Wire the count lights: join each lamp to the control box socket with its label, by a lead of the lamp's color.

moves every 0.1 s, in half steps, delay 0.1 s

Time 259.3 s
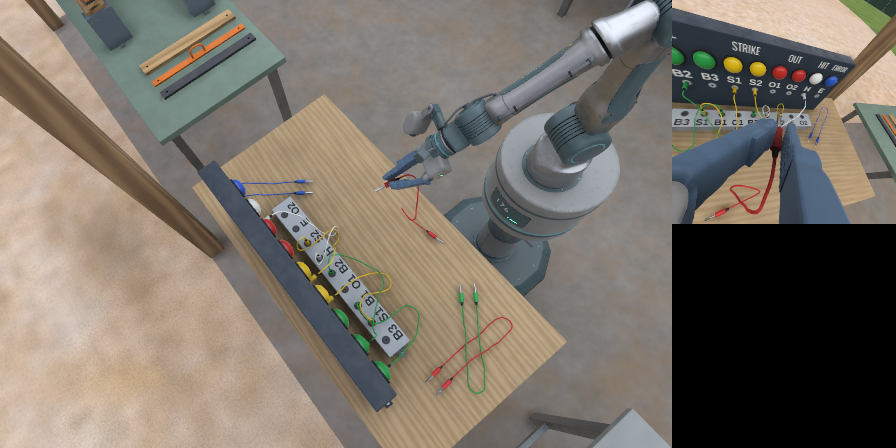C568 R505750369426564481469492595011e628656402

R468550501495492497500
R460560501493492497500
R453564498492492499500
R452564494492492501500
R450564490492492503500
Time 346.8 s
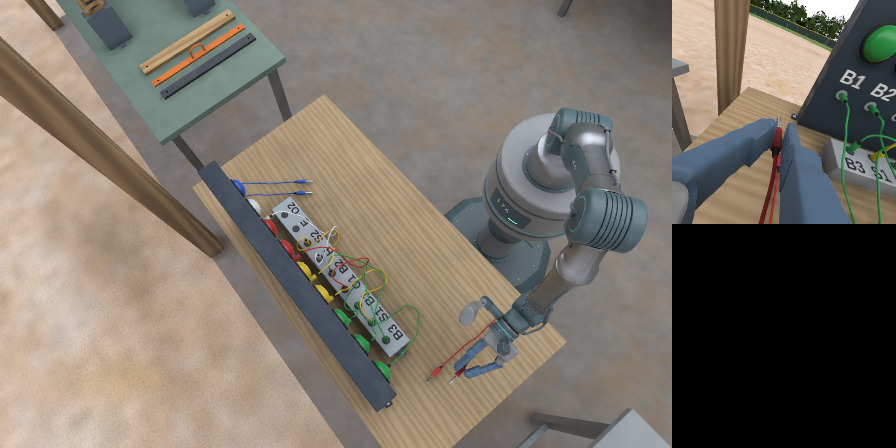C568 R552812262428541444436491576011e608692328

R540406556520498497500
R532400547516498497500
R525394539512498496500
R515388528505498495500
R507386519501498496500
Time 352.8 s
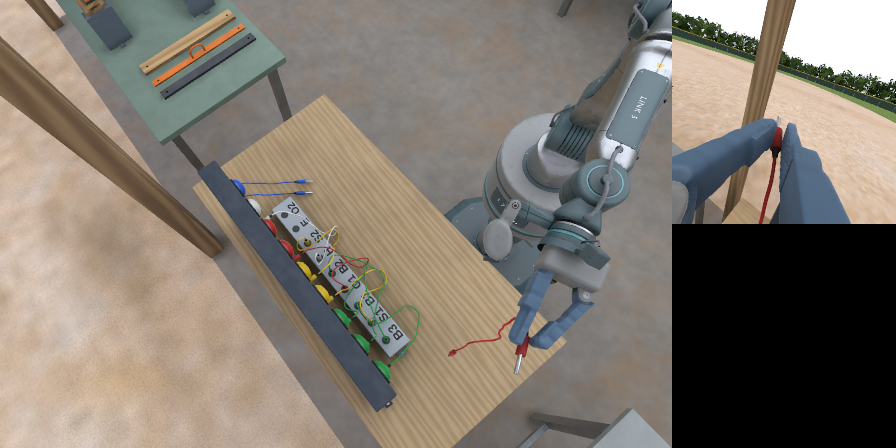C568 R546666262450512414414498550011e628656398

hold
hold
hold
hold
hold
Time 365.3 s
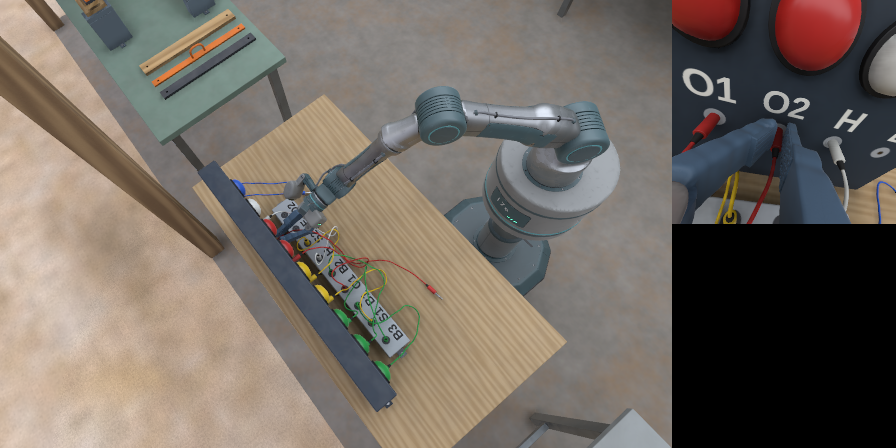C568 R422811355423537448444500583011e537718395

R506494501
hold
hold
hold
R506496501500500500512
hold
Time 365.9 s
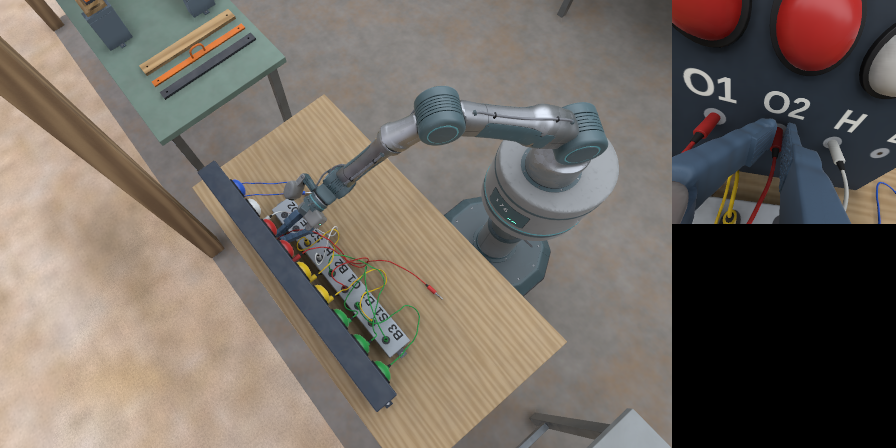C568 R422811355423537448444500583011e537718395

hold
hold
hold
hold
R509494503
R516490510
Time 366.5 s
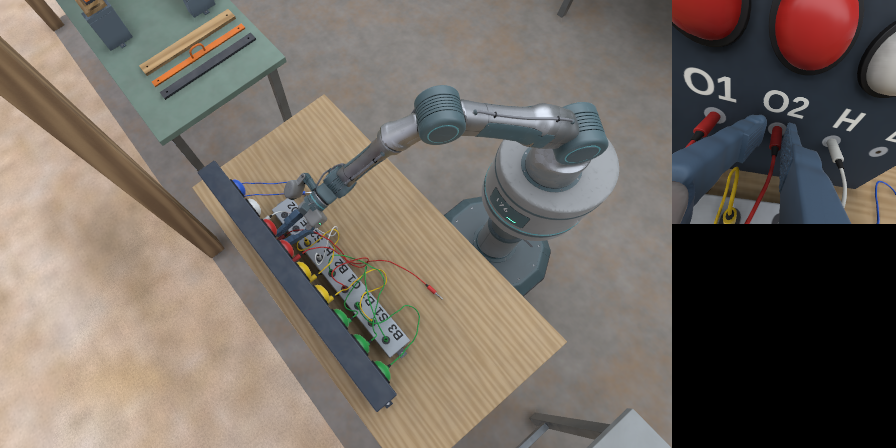C568 R422811356423537448444500583023e537717395

R532478521
R548466531500498500500
R567456536500492500500
R584454531502480500500
R594460519502468500500
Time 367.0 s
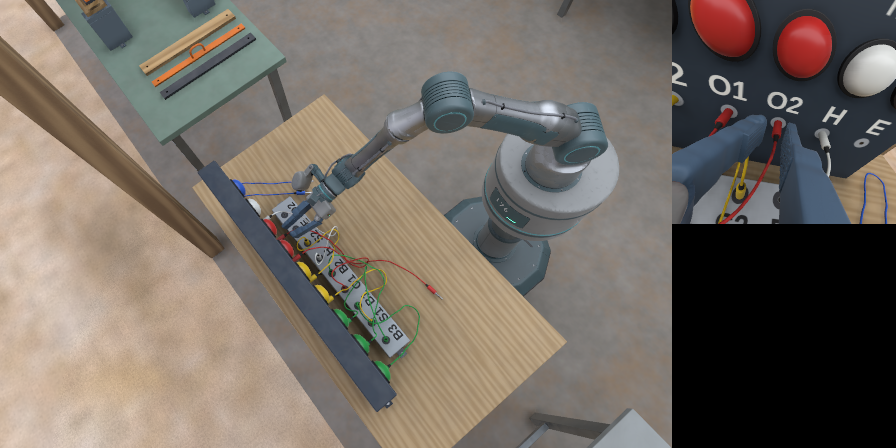C568 R434804362425537446441500581023e544705401

R597474500502462500500
R594490482502458500500
R592500471504458499500
R593506464504458499500
R593508460502458500500
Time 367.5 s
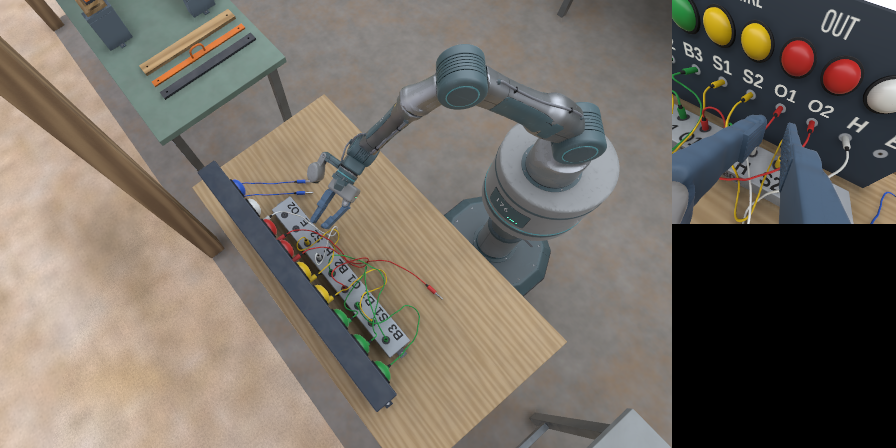C568 R457800360446538425418498558023e548698407

R591510459502456500500
R589512459504456499500
R588512457504458499500
R588514455502458500500
R588516455502458500500
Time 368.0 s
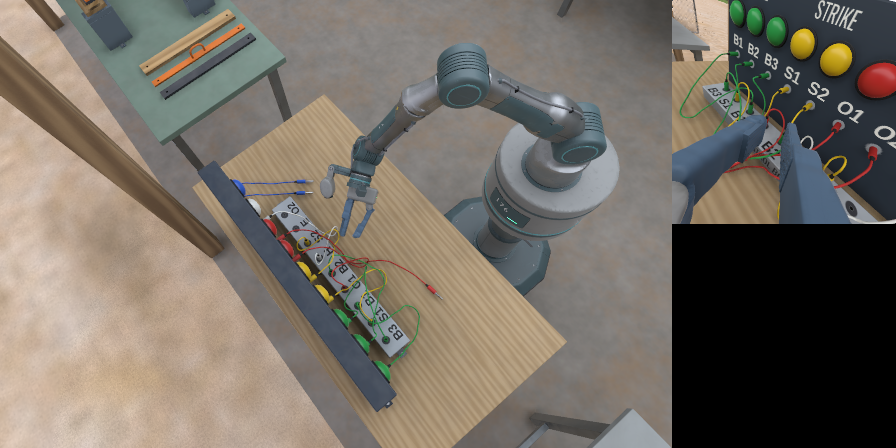C568 R477803351473541413404497528023e548698406

R588516455504458499500
R588516455504458499500
R586518455504458499500
R584520456502458498500
R584518458502458498500
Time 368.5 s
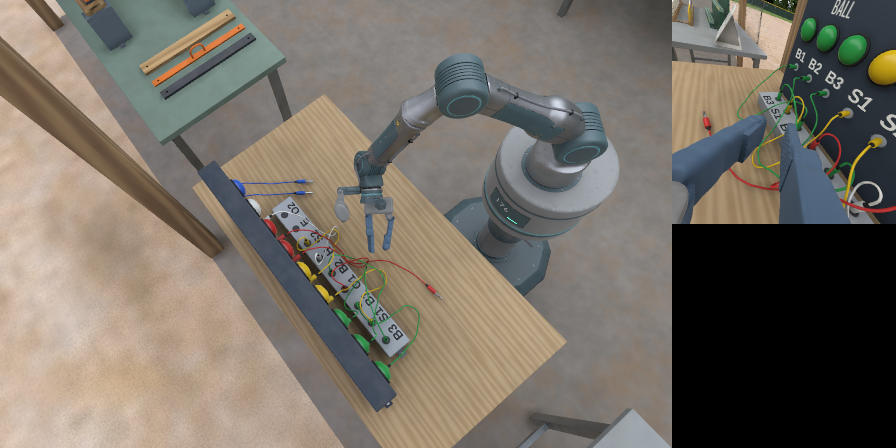C568 R501809338509543410401497489023e546701398

R584520458504458499500
R584520458504458499500
R585522460502460500500
R583524460502460500500
R581530462502460500500
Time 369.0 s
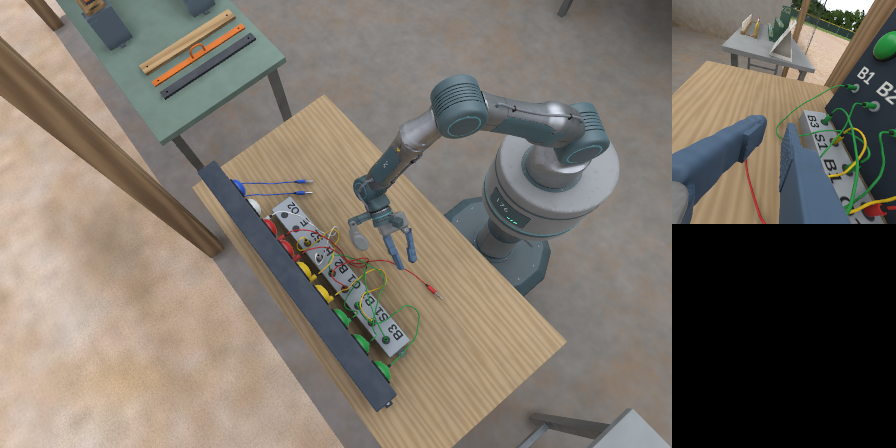C568 R522814328541545420411499454023e545705387

R581538460504460499500
R570550468504464499500
R551564477502474500500
R530566487500484500500
R513556496
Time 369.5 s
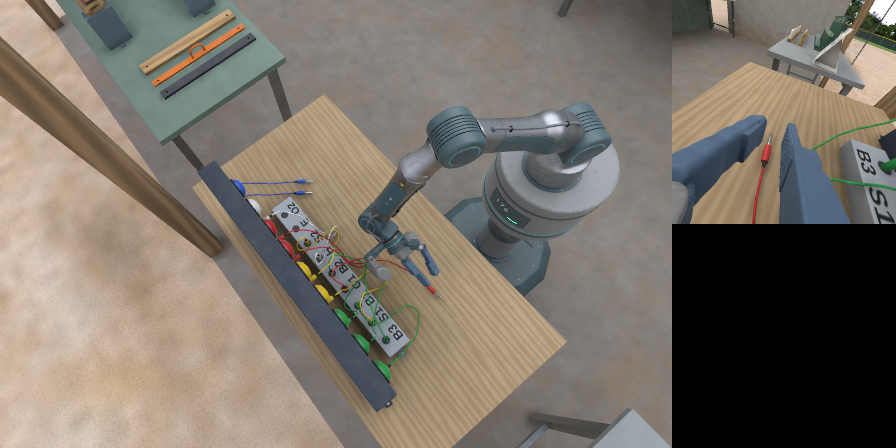C568 R538828320562546437429500430023e542716374

R506540499
R502524502
R502512500
R502506500
hold
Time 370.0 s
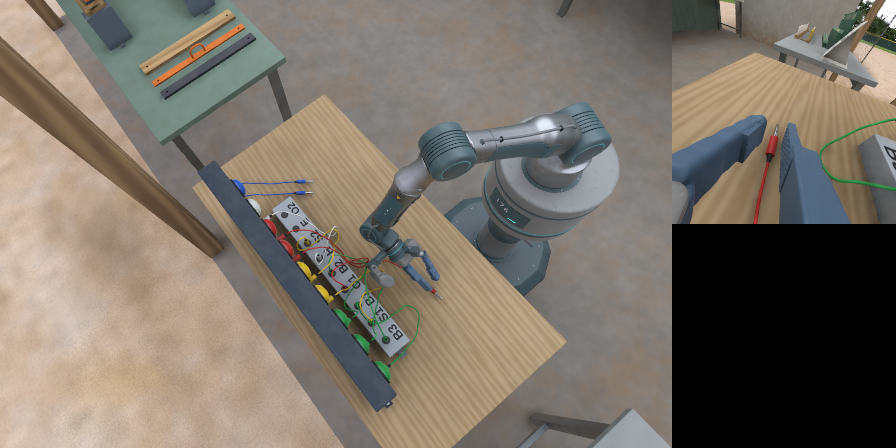C568 R539836319563546438430500429023e540722373

R502500500
hold
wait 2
R507506493500502502500
R510514488
R511524490
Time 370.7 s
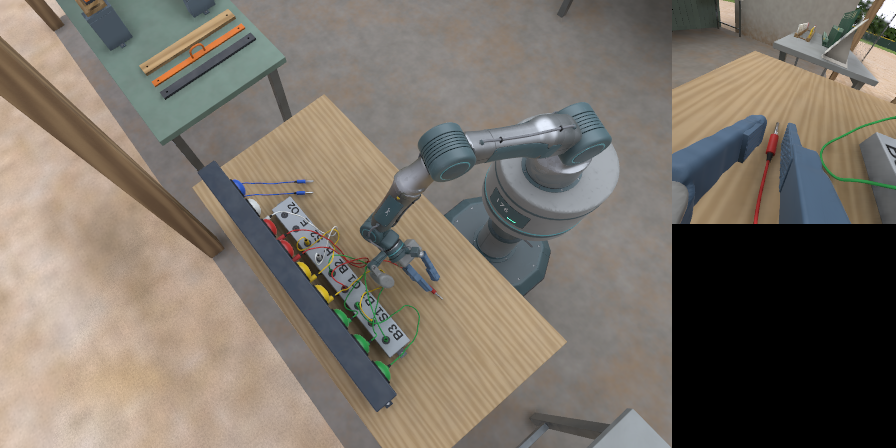C568 R540838319563547438429500429023e540723373

R506528497
R502526500
R502520502
R502512500
R502506500
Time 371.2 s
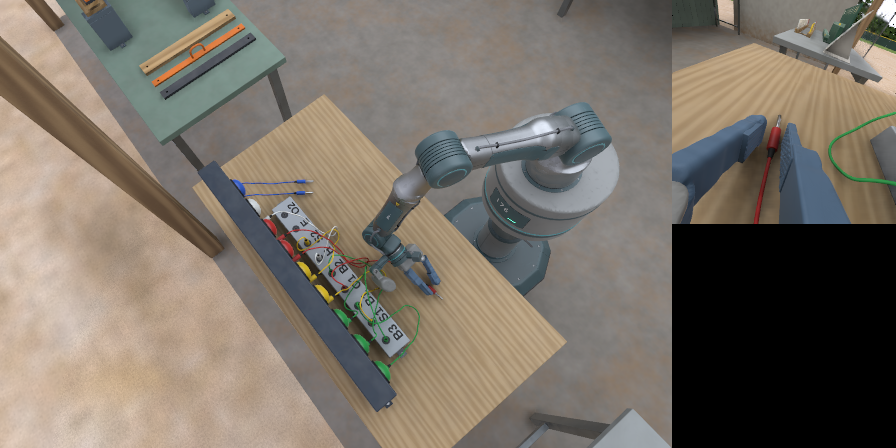C568 R540844318563547438429500429023e538728372

R502504500
hold
hold
R502504500502502502477
hold
hold
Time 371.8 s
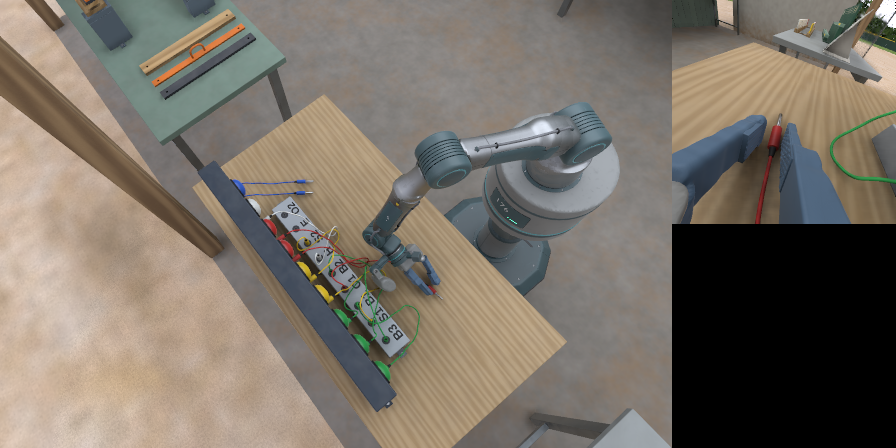C568 R540844318562547437429500430017e538728372

hold
hold
hold
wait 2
R502478500
R500452500503502504500
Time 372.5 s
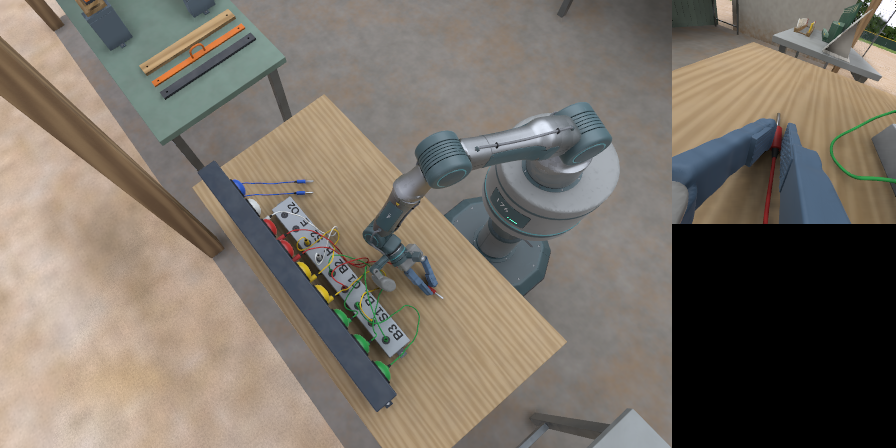C568 R540843318562547437429500430011e539727372

R491424506510508498500
R480418513519516491500
R471434519522522486500
R467456520523524482500
R467472520523526482500
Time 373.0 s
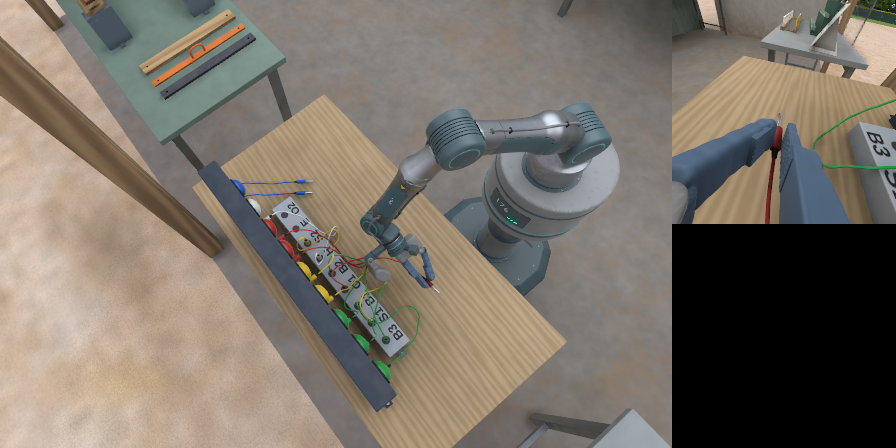C568 R535827321557552436420516442011e544711377

R467478520525526482500
R471482519525526482500
R469484519523526482500
R467484520521526482500
R467486520521526480500
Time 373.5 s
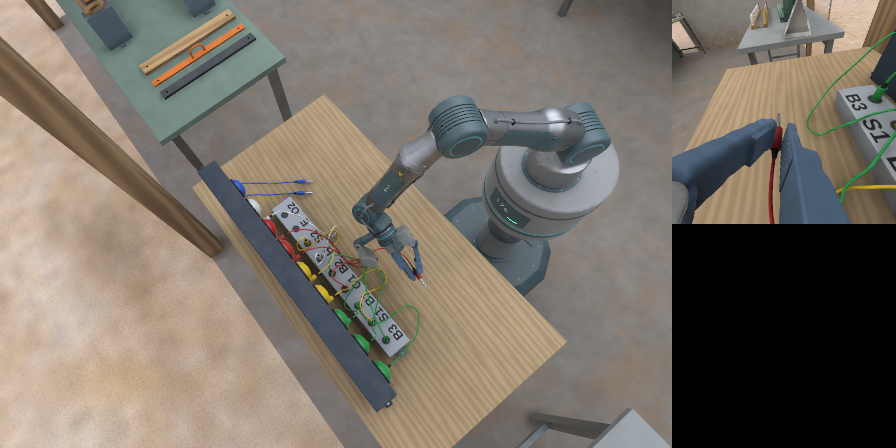C568 R525823326551557435414540468011e545707382

R469486519523526480500
R469486519523528482500
R469486519521528482500
R467488520521528482500
R467488520521528480500
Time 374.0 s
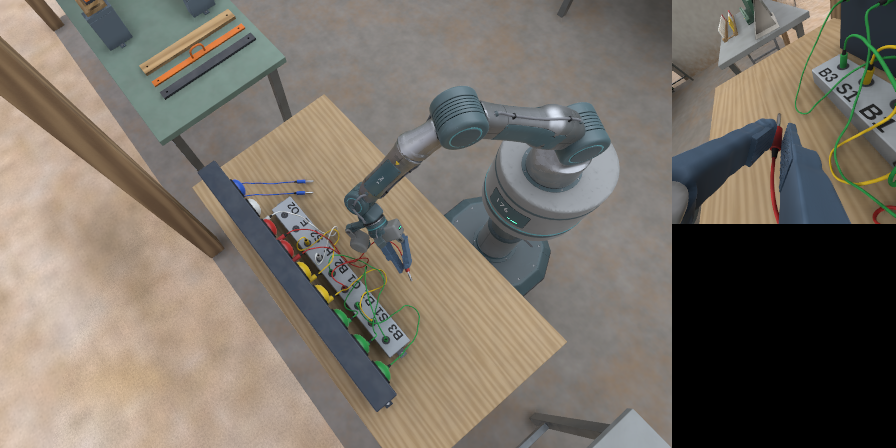C568 R516820332545561435419558499011e545706386

R467488520521528480500
R469488519519528483500
R467490520519530483500
R467490520519530483500
R467490522519530483500
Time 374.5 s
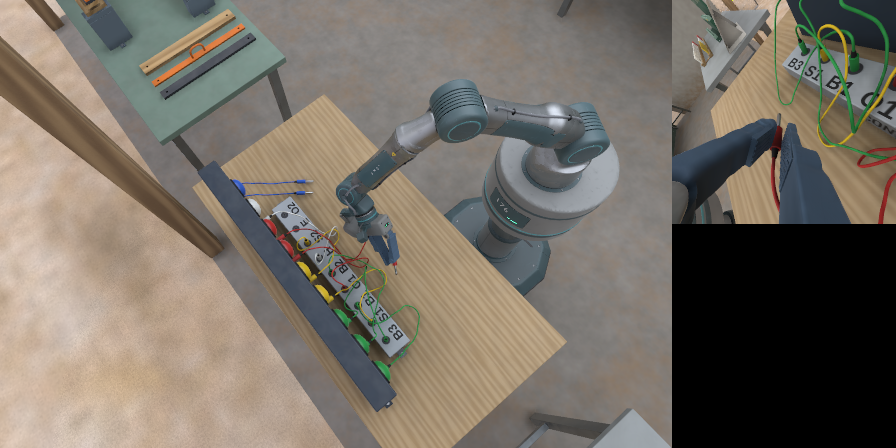C568 R507818337539566436434569530011e545705389

R467490520517530483500
R469490519517530481500
R467490520517532481500
R467490522517532481500
R467490522515532483500
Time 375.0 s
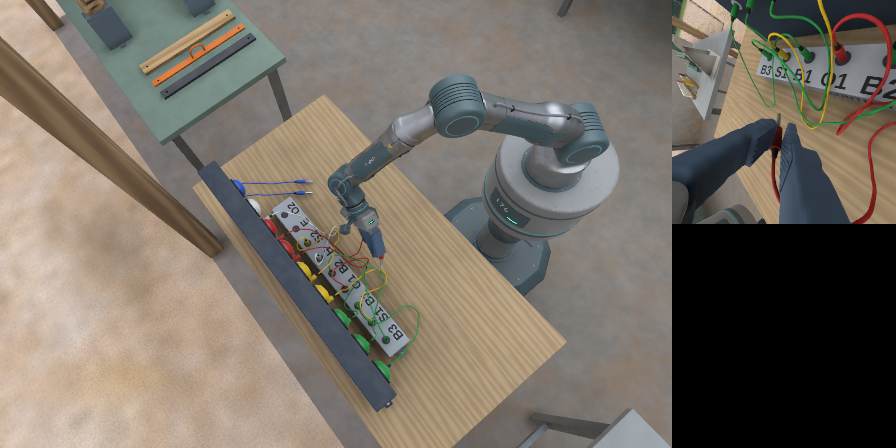C568 R498816342533570437458571557011e545704392

R467490520515532483500
R467490520515532483500
R467490520515532483500
R467492522515532483500
R467490520514532484500
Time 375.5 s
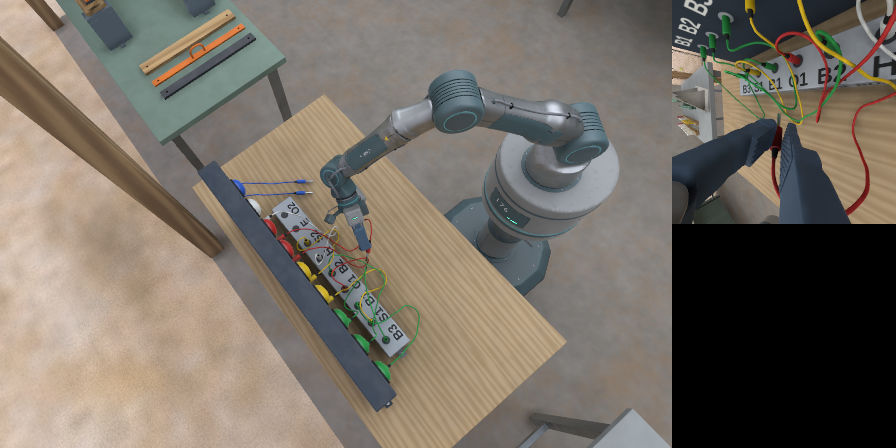C568 R488814348526574438488566574011e544705395

R467490520513534482500
R467490522513534482500
R467492522512534484500
R467492522512534484500
R469492519512534484500
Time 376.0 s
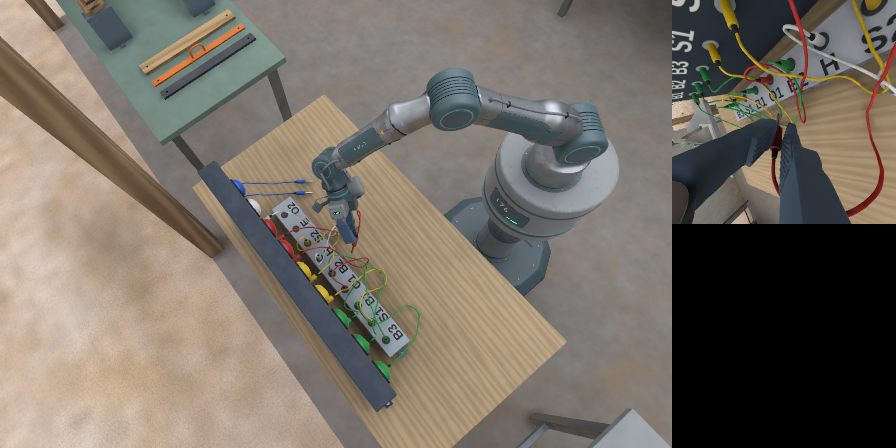C568 R479813353520577440522556580011e543706397

R467490520512534484500
R467490520510536484500
R467490522510536484500
R467492522510536486500
R467492522510536486500
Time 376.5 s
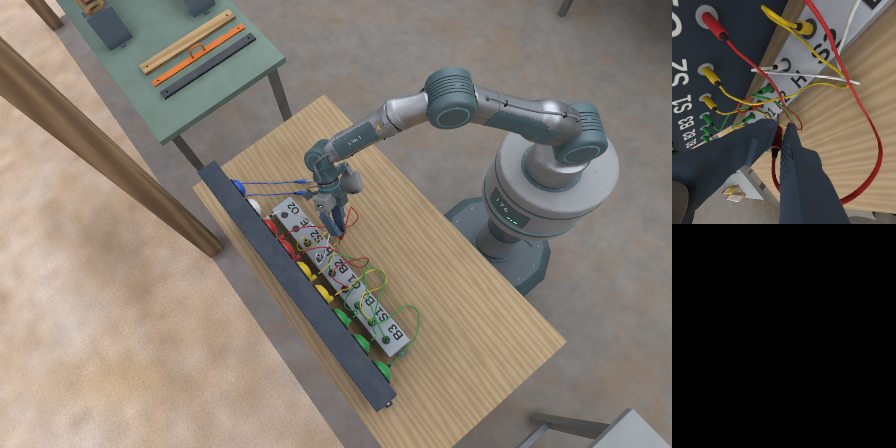C568 R470811358513581442554543572011e542708399

R467492520508536485500
R467492520508536485500
R467492520508536487500
R467490522508536487500
R467490522506536487500
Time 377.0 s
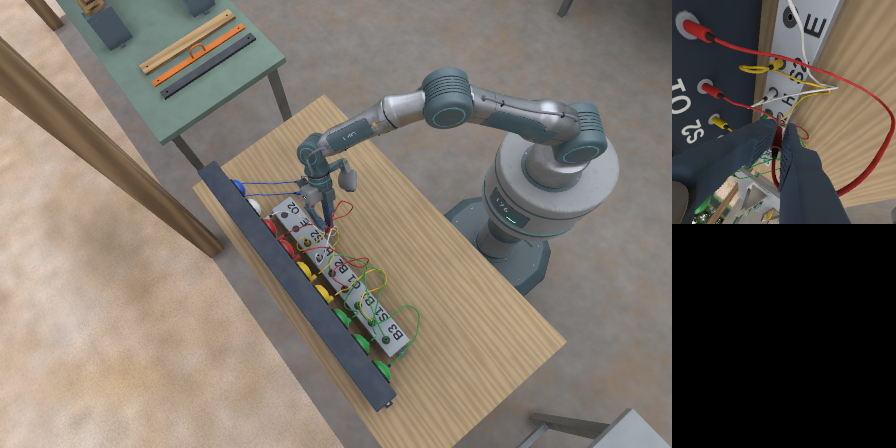C568 R460810364506584446579529553011e541710401

R465492522504536487500
R467494522504538487500
R467494522504538487500
R467492520504538487500
R467492520504538487500
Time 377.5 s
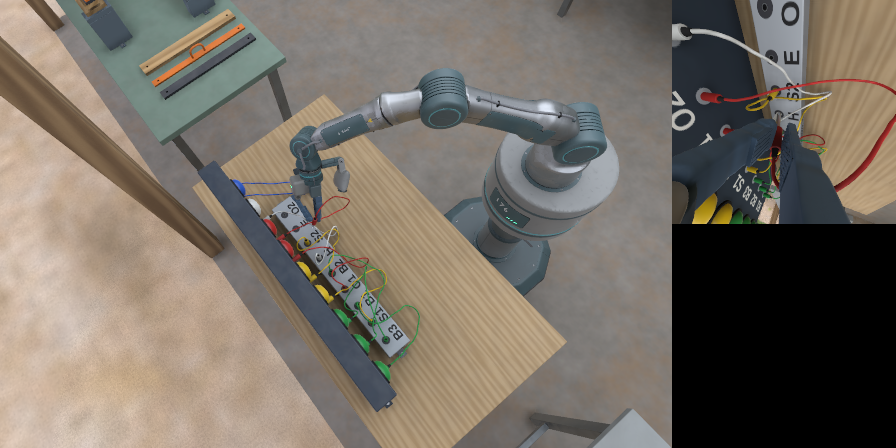C568 R451809369498586448596517524011e539714403

R467494520502538488500
R467494522502538489500
R467494522502538489500
R467494522500538490500
R467494522500538490500
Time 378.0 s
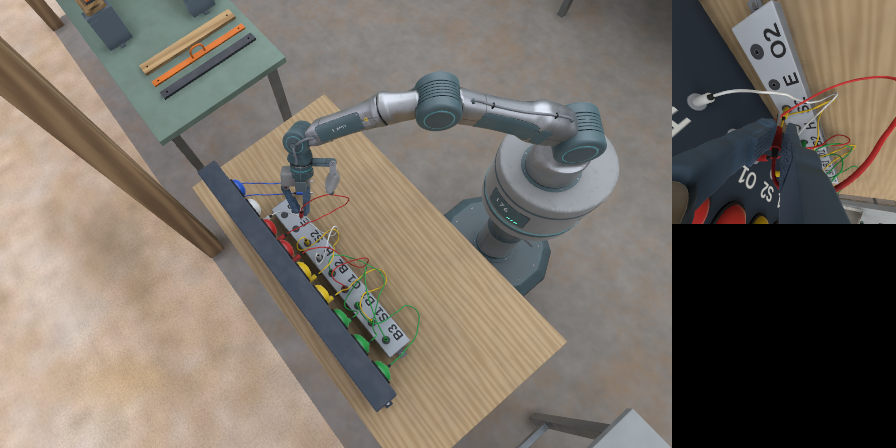C568 R441808375491587452599505491011e537718405

R465494522500538490500
R465496522498538490500
R465500522496540490500
R461502525497540492500
R458508525497538494500
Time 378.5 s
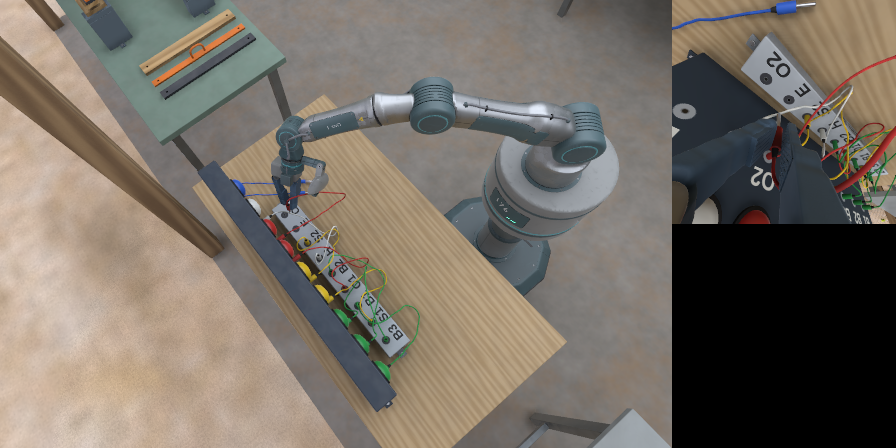C568 R431808381483588455590496457011e534725407

R461528525497532494500
R471548521497526494500
R484552511499516496500
R496544503500508498500
R504530499
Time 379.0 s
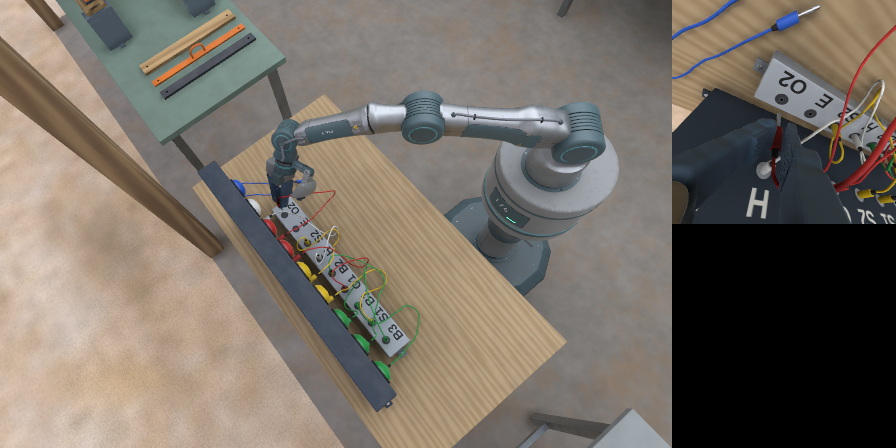C568 R424819385479588458580491440011e530740408

R506518501
R506506501
R506502499
hold
hold
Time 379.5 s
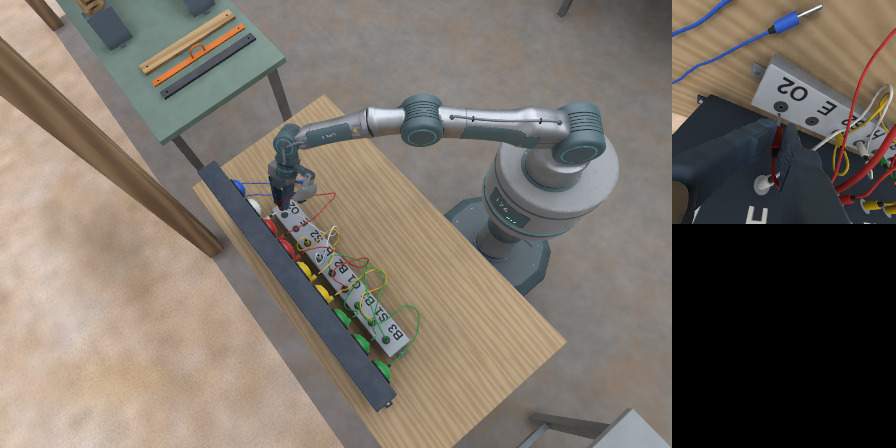C568 R424822385479588458580491440011e530741408

hold
hold
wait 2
R506496499
hold
hold
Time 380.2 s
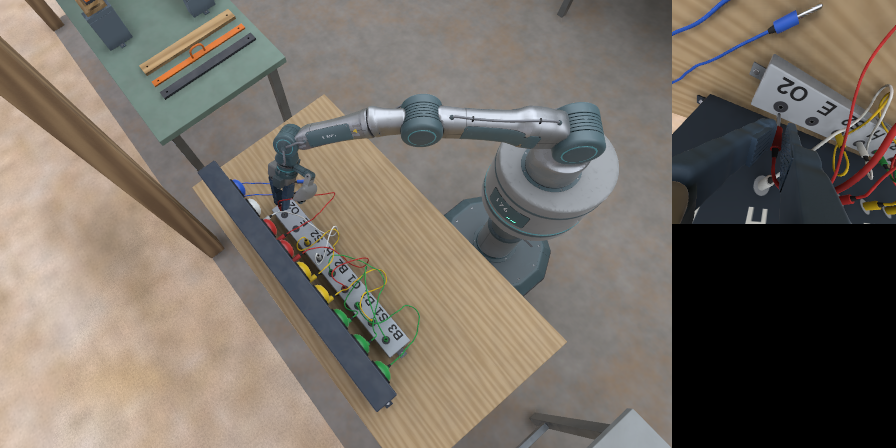C568 R424822385479588458580491440011e530741408

hold
R506504499
R506512499
R506516497
R504512499
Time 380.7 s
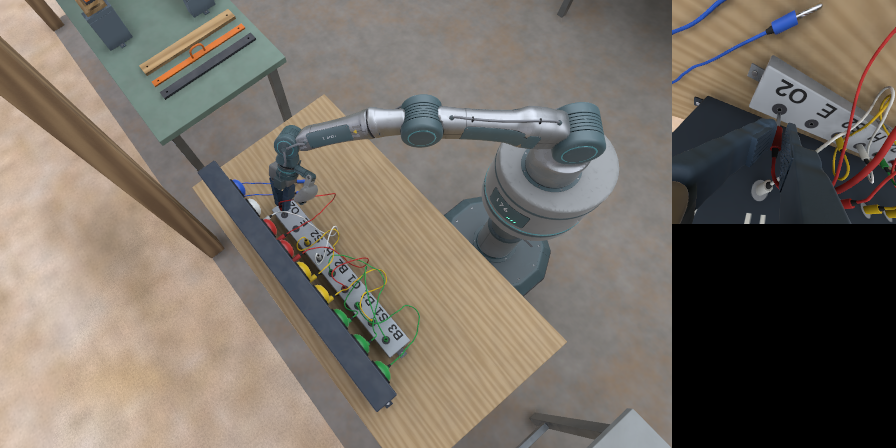C568 R424825385479588458580491440011e530742408

R504508499
R504506499
R506508499
R506510499
hold
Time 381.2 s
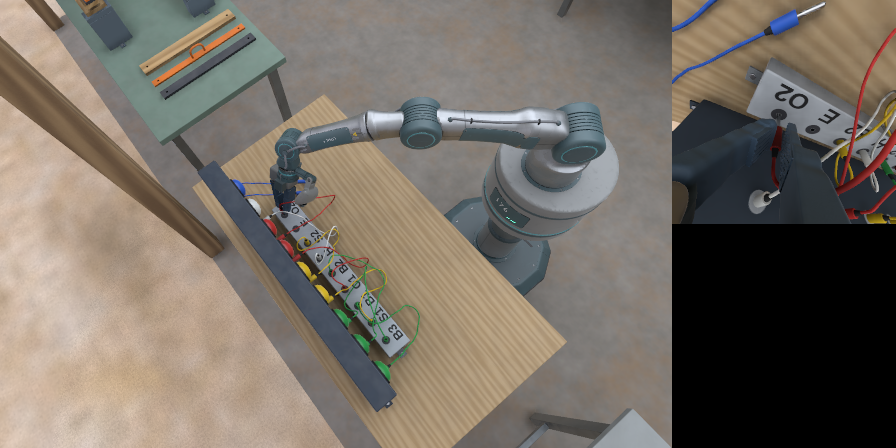C568 R424828385478588458580491440011e530744408

hold
hold
R506504499
R506512499
R506516499
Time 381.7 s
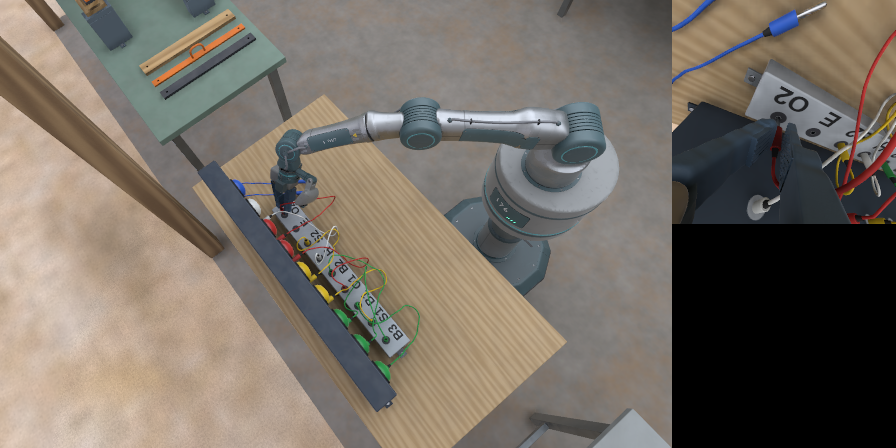C568 R424830385478588458580491440011e530745408

R506518499
R506520499502500498500
R506522499
R506524499
R506524501
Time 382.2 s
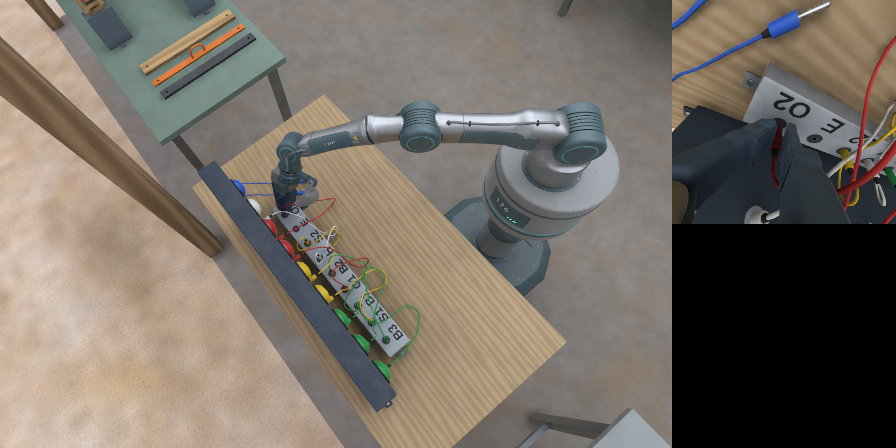C568 R424833385478588458580491440011e529749408

R506516501
R508516501
R508516499
R508518499
hold
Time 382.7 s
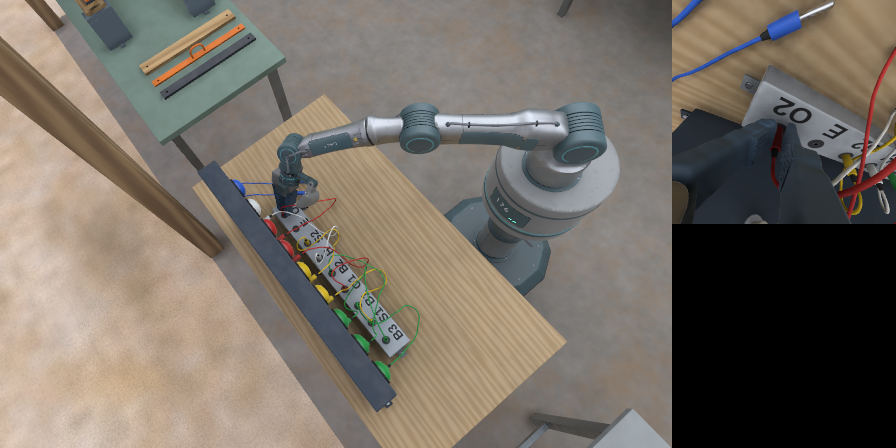C568 R424834385478588458580491440011e529751408

hold
R508510499
R508502499500500498500
R508498499
R508494499
R508492499500500500500
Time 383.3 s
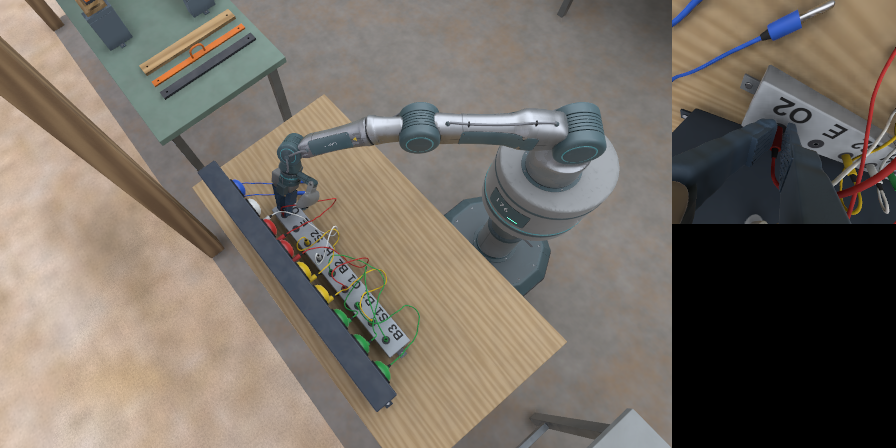C568 R424834385478588458580491440011e529749408

hold
hold
hold
R506492499498500500512
hold
